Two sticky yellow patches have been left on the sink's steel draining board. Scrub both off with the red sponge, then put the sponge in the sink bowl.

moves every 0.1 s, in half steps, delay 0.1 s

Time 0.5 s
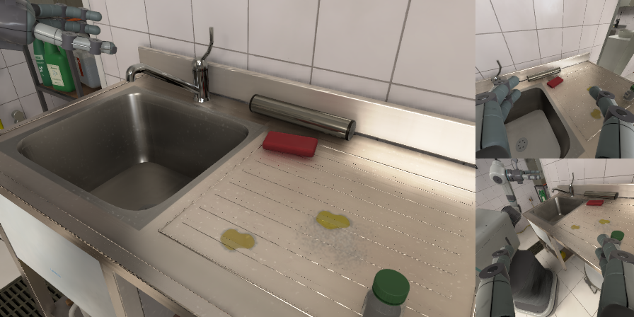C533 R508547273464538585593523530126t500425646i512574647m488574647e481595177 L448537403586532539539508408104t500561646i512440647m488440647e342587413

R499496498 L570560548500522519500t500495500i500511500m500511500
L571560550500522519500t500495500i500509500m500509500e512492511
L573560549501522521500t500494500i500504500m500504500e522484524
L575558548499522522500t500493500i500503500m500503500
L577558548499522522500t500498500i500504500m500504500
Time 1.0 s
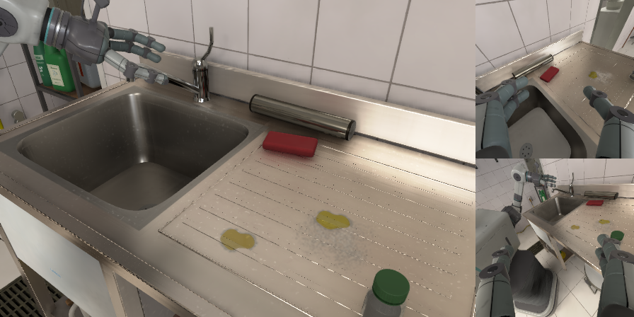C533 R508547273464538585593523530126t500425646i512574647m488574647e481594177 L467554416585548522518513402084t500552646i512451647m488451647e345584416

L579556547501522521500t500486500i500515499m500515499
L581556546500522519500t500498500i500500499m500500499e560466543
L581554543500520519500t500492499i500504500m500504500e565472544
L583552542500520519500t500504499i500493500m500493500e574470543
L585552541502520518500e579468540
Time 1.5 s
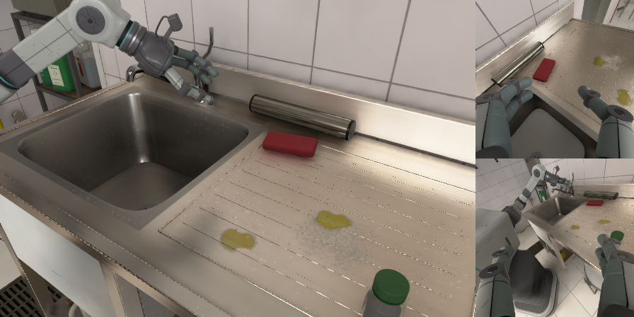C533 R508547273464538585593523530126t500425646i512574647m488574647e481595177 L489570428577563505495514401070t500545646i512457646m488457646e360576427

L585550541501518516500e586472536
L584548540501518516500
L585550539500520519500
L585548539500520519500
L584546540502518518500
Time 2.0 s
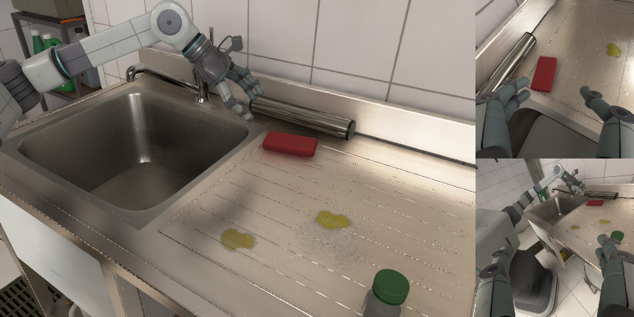C533 R508547273464538585593523530126t500425646i512574647m488574647e481594177 L511584438565575492475511404079t500549645i512453646m488453646e384569434

L573542534501516513500
L555528524501512509500
L533516515501508506500
hold
hold
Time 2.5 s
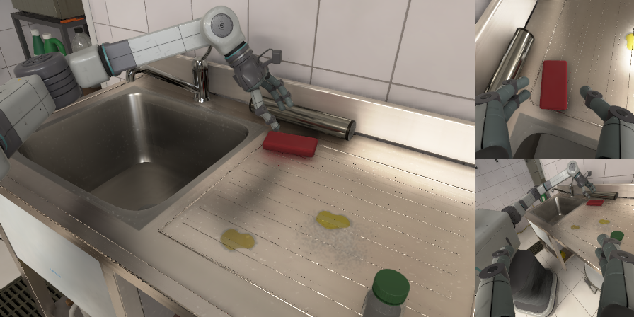C533 R508547273464538585593523530126t500425646i512574647m488574647e481594177 L524592444557581486465509407079t500549645i512453646m488453646e400567435

L496494498500498500500
hold
hold
L508508497
L521526496
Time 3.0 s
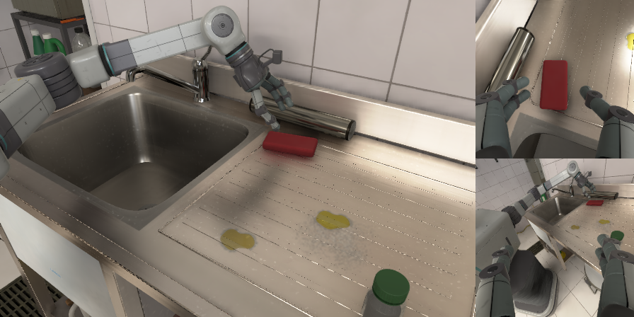C533 R508547273464538585593523530126t500425646i512574647m488574647e481594177 L525593444557581486465509407079t500549645i512453646m488453646e400567435

L528544496
L524552497
L512554497
L503550498
L499534498
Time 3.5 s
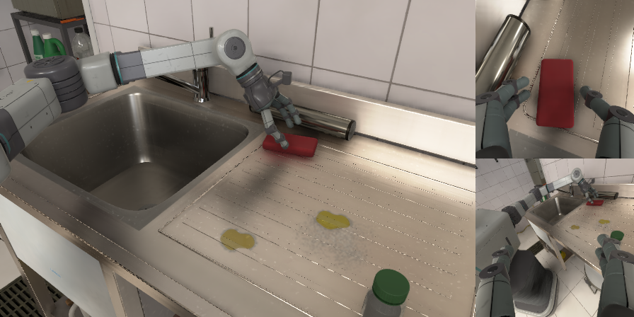C533 R508547273464538585593523530126t500425646i512574647m488574647e481594177 L530606444557581486465509407079t500549645i512453646m488453646e404568435

hold
L498498497
L498496497
hold
hold
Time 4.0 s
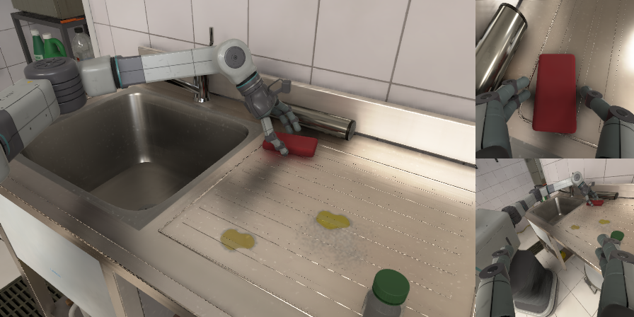C533 R508547273464538585593523530126t500425646i512574647m488574647e481594177 L530609444557581486465509407079t500549645i512453646m488453646e403569435

hold
L498492497
hold
hold
hold
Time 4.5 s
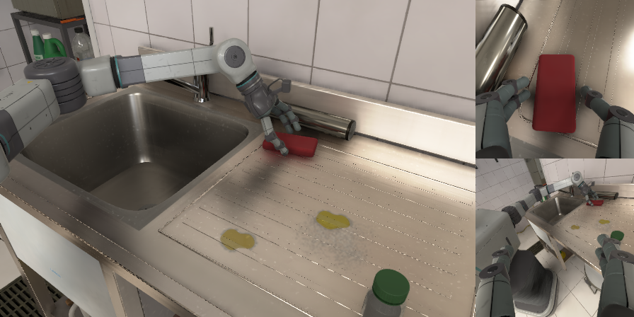C533 R508547273464538585593523530126t500425646i512574647m488574647e481594177 L530608444557581486466509407079t500549645i512453646m488453646e403569435

L498498497
L498502497
L498506497
L499508498
L499508498
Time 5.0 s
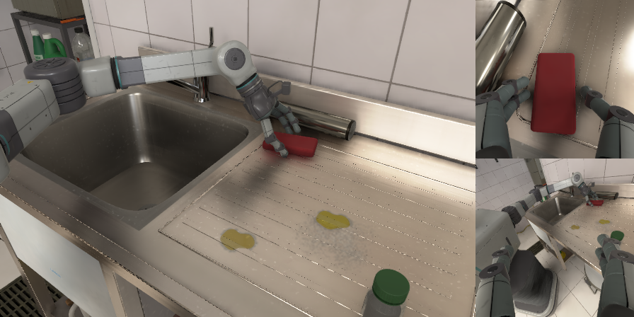C533 R508547273464538585593523530126t500425646i512574647m488574647e481594177 L530610444557581486465509407079t500549645i512453646m488453646e403569435

L498496497
hold
L499496498
hold
hold
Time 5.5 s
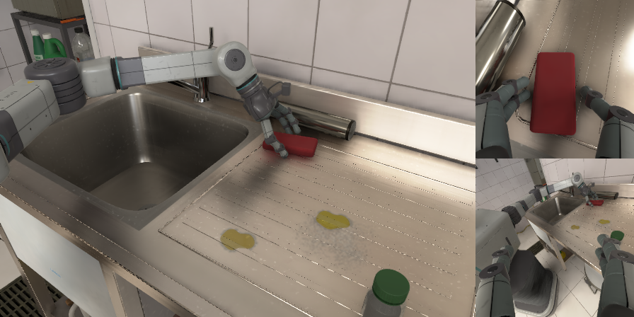C533 R508547273464538585593523530126t500425646i512574647m488574647e481595177 L530610444557581486465508407079t500549645i512453646m488453646e403569435

hold
L497494499t500497500i500502500m500502500
L499492498t500494500i500504500m500504500
Lt500482499i500513500m500513500
Lt500470495i500523498m500523498
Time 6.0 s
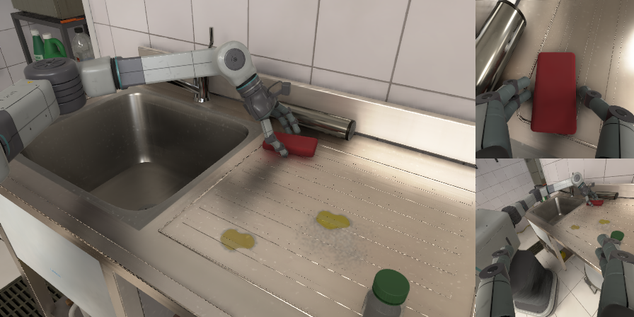C533 R508547273464538585593523530126t500425646i512574647m488574647e481594177 L530609444557581486465509407067t500542645i512457646m488457646e403569435

Lt500500501i500501500m500501500
Lt500504501i500500501m500501500
Lt500501501i500500501m500501500
Lt500481496i500514498m500515498
Lt500467490i500524494m500525495
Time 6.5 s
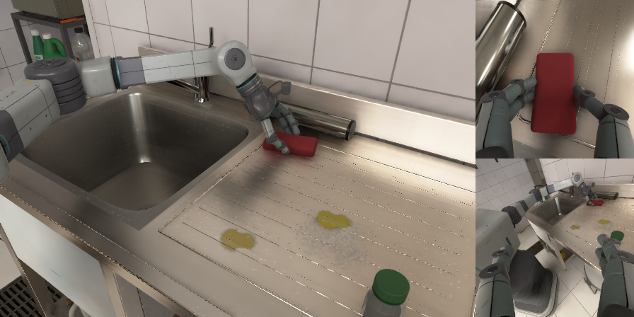C533 R508547273464538585593523530126t500425646i512574647m488574647e481594177 L530609444557581486465509407050t500533645i512467647m488465646e403569435

L496494498t500465486i500527492m500528493
L496486498t500476490i500520494m500522494
L496476498t500488497i500512498m500514497
L499466498t500496501i500505500m500509498
L499460498t500503504i500498503m500505500
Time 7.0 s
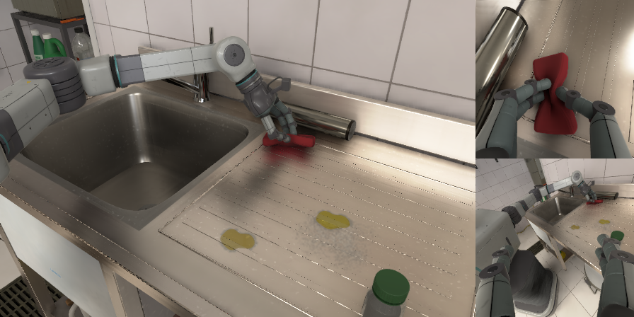C533 R508547273464538585593523530126t500425646i512574647m488574647e481594177 L530606444557581486466509407011t500511641i512488642m488477645e403568435

L499458498i500495503m500505500
L498464497t500501501m500505500
L498476497t500499500i500497501m500506499
Lt500499500i500497501m500506499
Lt500499500m500505499
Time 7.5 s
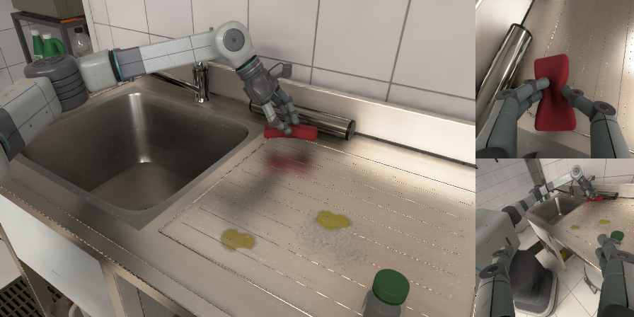C533 R508547273464538585593523530126t500425646i512574647m488574647e481594177 L530599444557581486465509407024t500519645i512483646m488474647e404567435

Li500498501
Lt500498499
Li500498500
L499496494t500497499m500505499
L504496469500498500500
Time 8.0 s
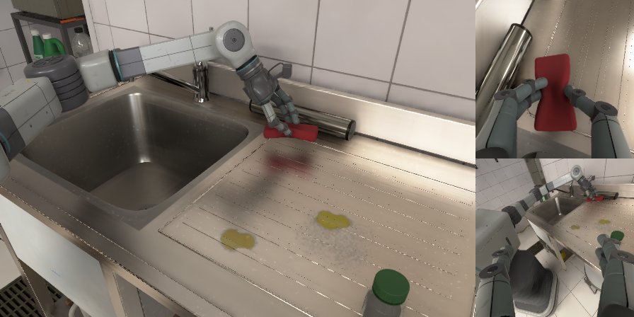C533 R508547273464538585593523530126t500425646i512574647m488574647e481594177 L530599444557581486465509407029t500523646i512480646m488473647e404567435

L510496440499496498500
L514496416501494497500
L514496406502492499500
L516494398500492500500
L517494395499492498500
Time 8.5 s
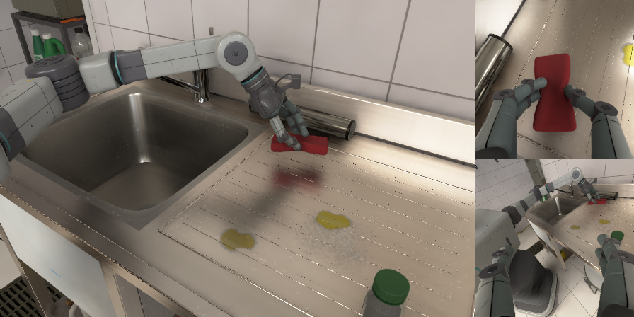C533 R508547273464538585593523530126t500425646i512574647m488574647e481594177 L533599423559580490471509405030t500523646i512480646m488472648e406567435

L517494395499492498500
L515496396499492498500e541488493
L516494398499492498500
L516494401499492498500
L516498401500492500500
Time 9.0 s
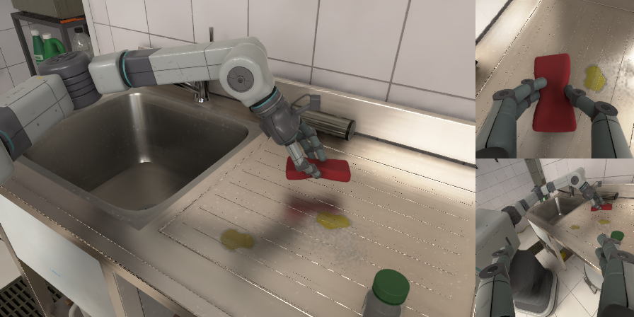C533 R508547273464538585593523530126t500425646i512574647m488574647e481594177 L538599397560579494478509403030t500523646i512480646m488472648e415565433

L515502411500492500500
L510516433
L505532455
L502544477
L499544491
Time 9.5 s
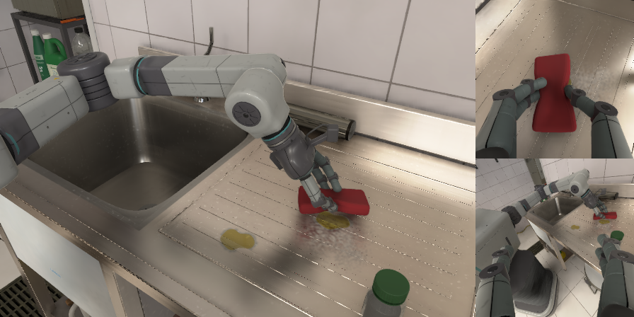C533 R508547272464538585593523530126t500425646i512574647m488574647e481594177 L541605381561579496482509402030t500523646i512480646m488472648e423566431

L497528499
L497510499
L497500499t500496499
hold
hold
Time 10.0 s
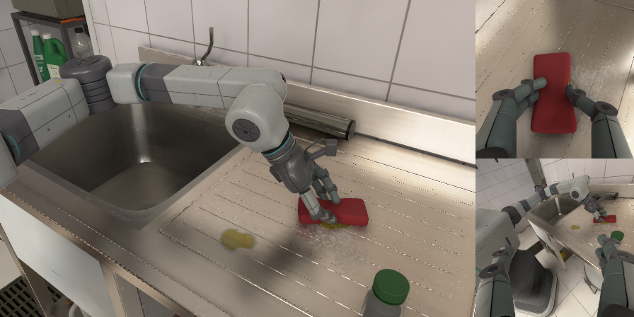C533 R508547272464538585593523530126t500425646i512574647m488574647e481594177 L541609381561579496482509402030t500523646i512479646m488472648e423567431

L524498497e527494490
L542498495
L514496496
L465500501
L436496503501498497500
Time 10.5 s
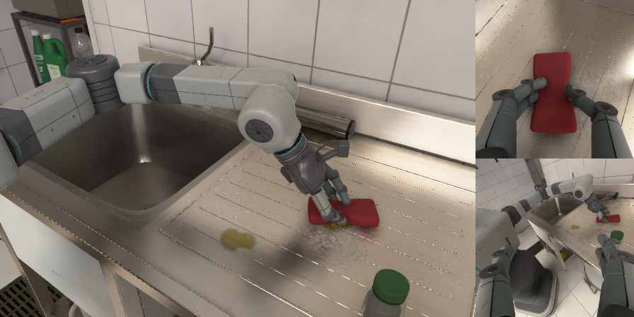C533 R509548272463537585593523530126t500425646i512574647m488574647e480594177 L543609381561579496482509402031t500523646i512479646m488472648e425566430

L437496502
L483496499500500500500
L533498496
L560500491
L556498491
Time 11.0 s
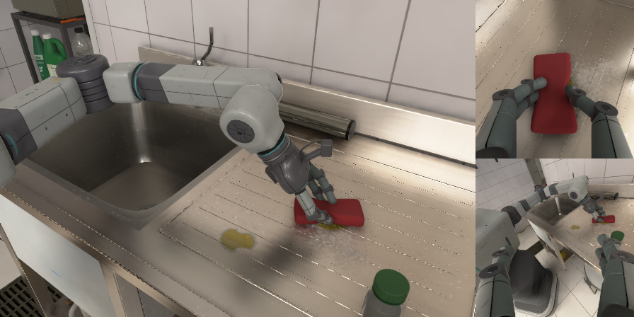C533 R508547272464538585593523530126t500425646i512574647m488574647e480594177 L543609381561579496482509402031t500523646i512479646m488472648e425566430

L511496495
L462496500
L434498504
L440498502
L487498499e498494501
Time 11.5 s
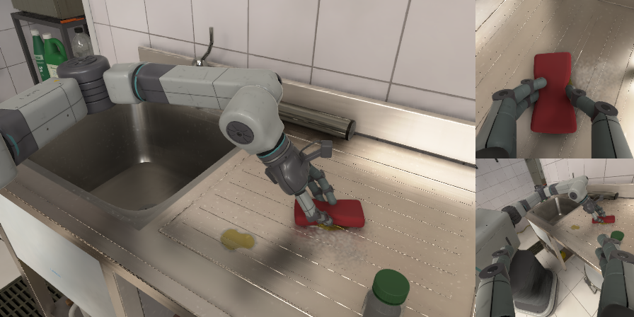C533 R508547273464538585593523530126t500425646i512574647m488574647e480594177 L536609381561579496482509402031t500523646i512479646m488472648e420567432

L532496494
L536480494
L515462493
L497458480
L491472463
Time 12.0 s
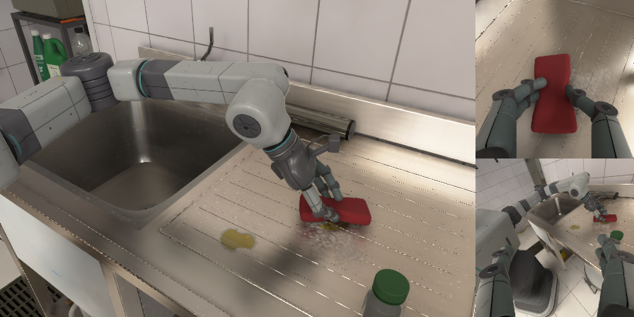C533 R508547273464538585593523530126t500425646i512574647m488574647e481594177 L541604378561579496482509402031t500523646i512479646m488472648e425564430

L493500467
L502518480
L525530491
L539528494
L509516499
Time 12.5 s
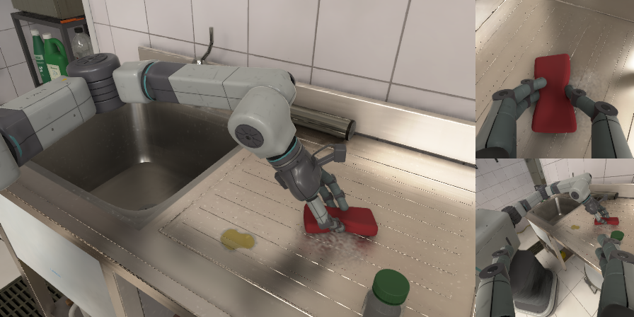C533 R508547273464538585593523530126t500425646i512574647m488574647e481594177 L545608373561579496482509402031t500523646i512479646m488472648e430565428

L464504503
L434498508
L436498507
L483498503
L537498498e536492487
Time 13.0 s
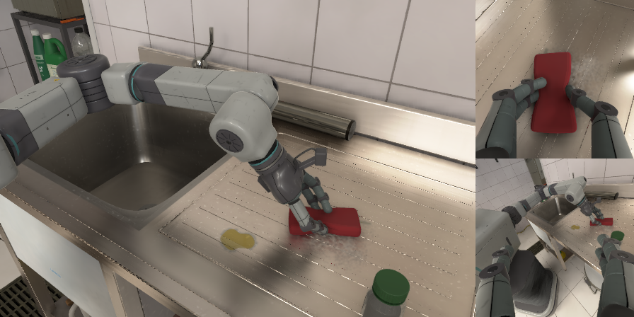C533 R508547272464538585593523530126t500425646i512574647m488574647e481594177 L535609375561579496482509402031t500523646i512479646m488472648e422566431

L562500494
L556498496
L511498498
L463496504
L434496508
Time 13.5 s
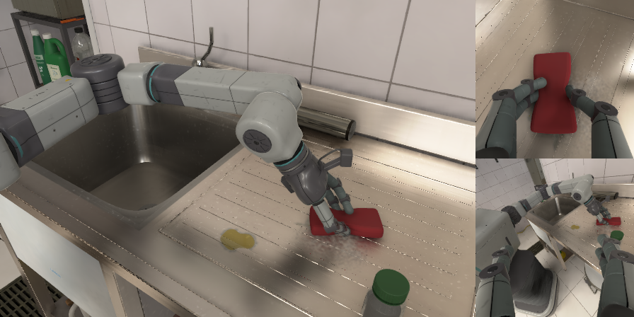C533 R508547272464537585593523530126t500425646i512574647m488574647e480594177 L542609374561579496482509402031t500523646i512479646m488472648e427565429

L439498508
L485498502
L531500497
L537500496
L515498498
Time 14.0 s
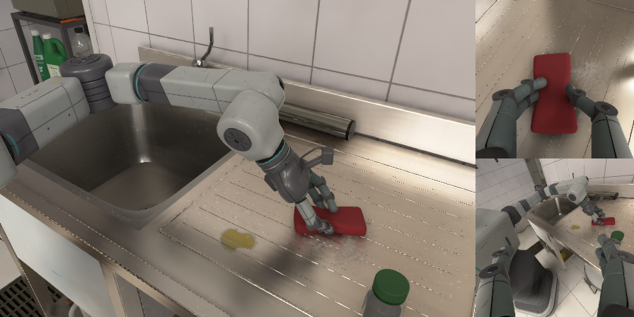C533 R508547272464538585593523530126t500425646i512574647m488574647e480594177 L540609375561579496482509402031t500523646i512479646m488472648e426566430

hold
hold
hold
L486468500500510500500
L466442498500522500500
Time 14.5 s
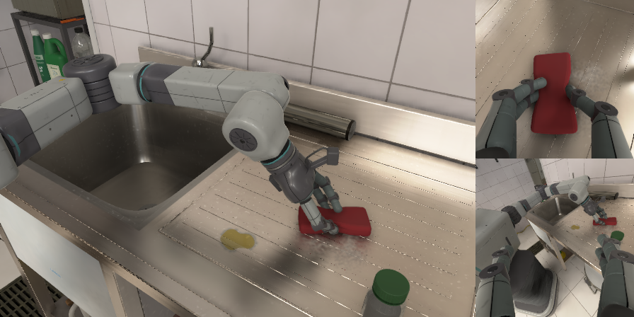C533 R508547272464538585593523530126t500425646i512574647m488574647e480594177 L539608375561579495480509402031t500523646i512479646m488472648e425566430

L434438492500530500500
L407460487501534502500
L393478487501534502500
L391492488499536503500
L390498486499536503500
